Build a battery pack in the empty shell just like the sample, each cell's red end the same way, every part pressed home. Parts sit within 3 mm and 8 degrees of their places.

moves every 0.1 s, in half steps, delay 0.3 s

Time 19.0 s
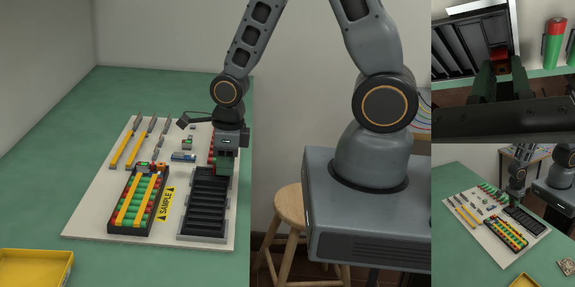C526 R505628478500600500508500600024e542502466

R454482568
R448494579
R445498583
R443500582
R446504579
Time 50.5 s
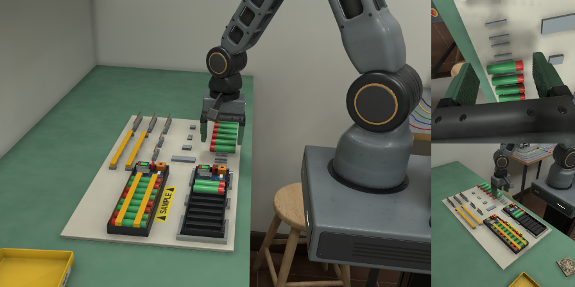C526 R504623507499600499400499508075e544504478

R500506502500500500500
hold
R500500500
hold
R500508500
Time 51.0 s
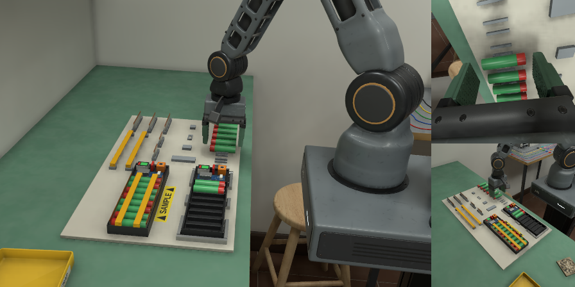C526 R505627510499600499400499508075e542507481

R500516500
R500518500
R500514500
R500508500
hold
R500500500
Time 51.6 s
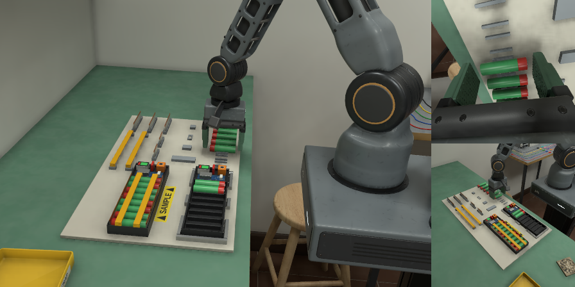C526 R505630510499600499400499508075e540508483

R500500500500500500460
R500500500500500500460
R500500500500500500460
hold
R500500500500500500460
R500500500500500500460
R500500500500500500490
R500500500500500500490
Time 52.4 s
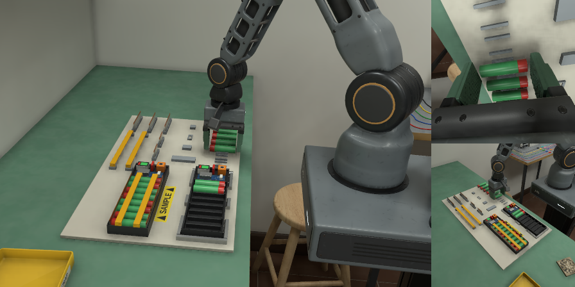C526 R505631510499600499400499508065e540509483

R500500500500500500490
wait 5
R500480498
R500460492
R494450466
R490452437
R487470412
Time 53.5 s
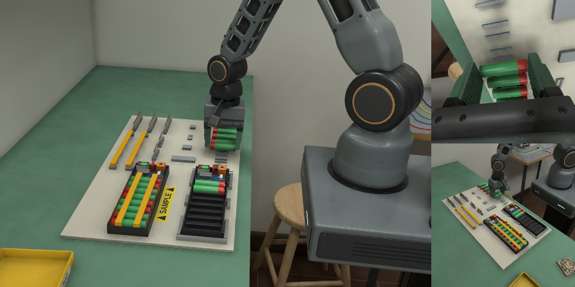C526 R505626509499600500400499508064e542506480

R486490397
R484500393
R484500393
R484500393
R484502393
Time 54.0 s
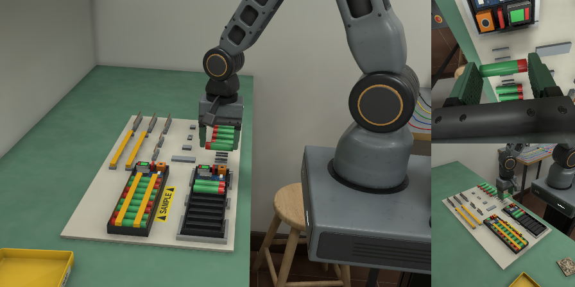C526 R501620485499600500400499508064e546500467

R485506399
R489512410500500500500
R491522441
R495528473
R498518491
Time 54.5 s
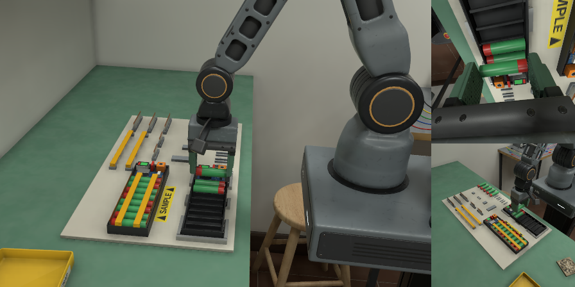C526 R497621457500600500400499508064e544500455

hold
hold
R500502500
hold
R500506500
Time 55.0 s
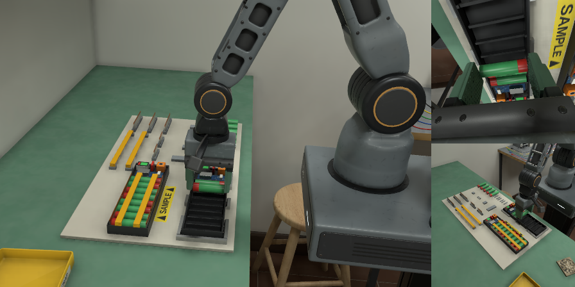C526 R496624453499600500400499508064e540502454

R500510500
R498514500
R498514500
R500512500
R500508500
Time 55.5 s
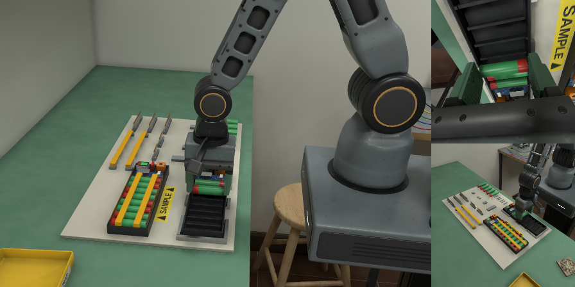C526 R496626453499600500400499508064e539503454

R500506500
hold
hold
hold
R500500500498502500510
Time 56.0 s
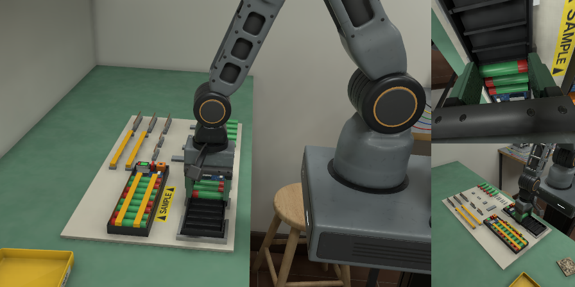C526 R496629453499600500400499508064e536504454

R500500500498502500506
R500500500500500500500
hold
R502492502
R501476506
R503466525500500500505
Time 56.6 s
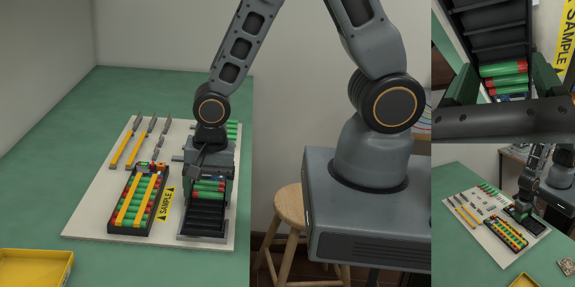C526 R496629453499600499400500508070e536504454

R508468555
R510480582
R514492594
R513498598
R513500600
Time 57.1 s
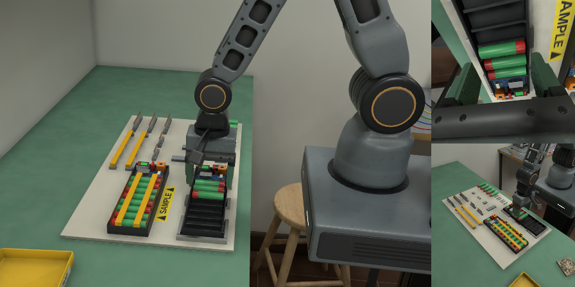C526 R497622462499600499400499508070e543501459

R515502601
R515502601
R513500600
R513500600
R512504596
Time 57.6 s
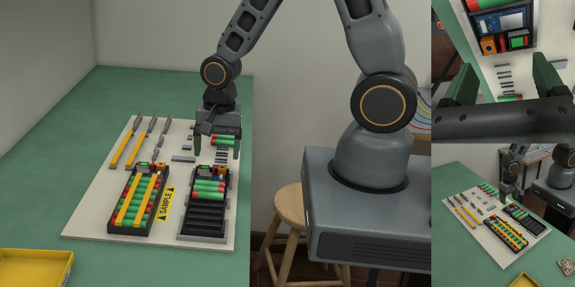C526 R501622490499600499400499508075e545502471

R512512586
R510520565
R505526536
R501522515
hold
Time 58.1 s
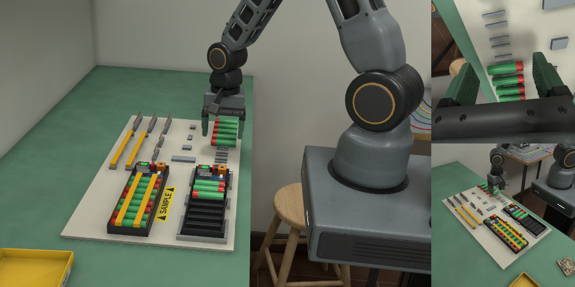C526 R505623515499600499400499508075e544507483

hold
hold
hold
R500508500
R500516500
R500518500
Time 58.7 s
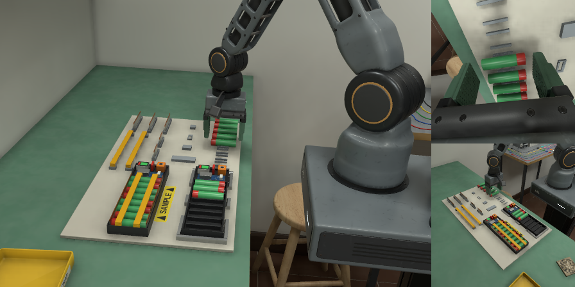C526 R505627518499600500400500508075e542508485

R500514500
R500508500
hold
hold
R500500500500500500460
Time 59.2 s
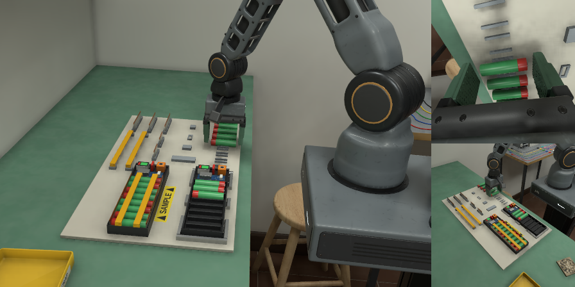C526 R505630518500600500400500508075e540510487

R500500500500500500460
R500500500500500500460
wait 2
R500500500500500500460
R500500500500500500490
R500500500500500500490
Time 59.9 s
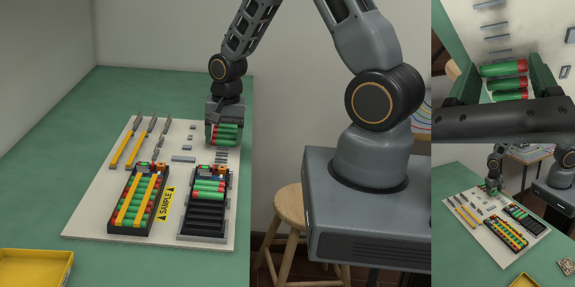C526 R505631518499600500400499508064e540510487

R500500500500500500490
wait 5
R500484500
R499466496
R497452475
R494450450
R490466425
R489486410
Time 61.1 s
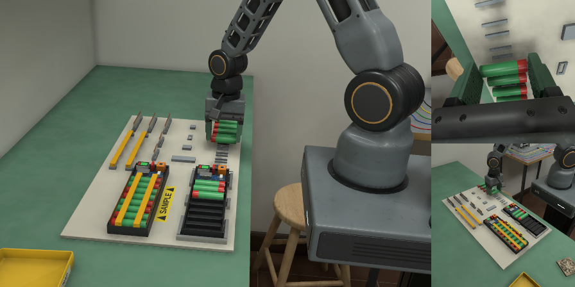C526 R505626517499600500400499508064e544506483

R486498406
R486500404
R489500402
R487500402
R487500402
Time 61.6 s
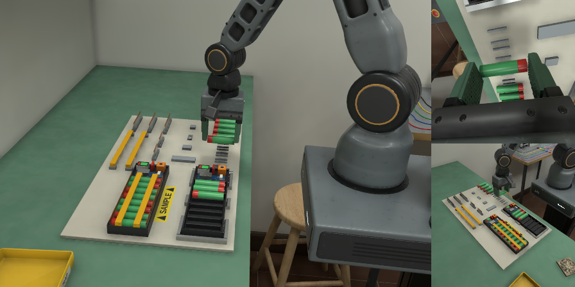C526 R502620497500600500400500508064e546502472

R487500402
R486500404
R486502406
R489508412
R490516425
